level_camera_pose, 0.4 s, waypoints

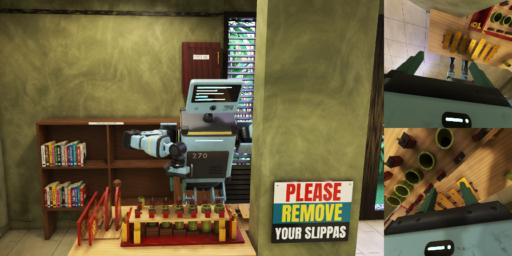R -67 588 1621, 0 100 0, -90 0 44, 56. L 391 305 1744, 0 100 0, -100 0 -7, 110. Base. Camera 1538, 0 17 99, 100 -1 0
R483647655500600500410500544056 L598576686500600500400500493110 B500500500

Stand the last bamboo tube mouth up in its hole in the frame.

R458654680500600500410500544056
